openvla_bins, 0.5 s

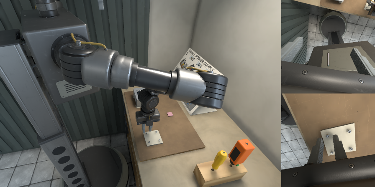R 33 187 802, -1 79 62, 98 -13 17, 23. L -177 -400 685, -1 79 62, 20 61 -77, 110. Base. Camera 703, 1 -79 -62

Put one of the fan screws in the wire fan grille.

127 137 135 128 128 128 53 128 128 128 128 128 128 255 128 128 128
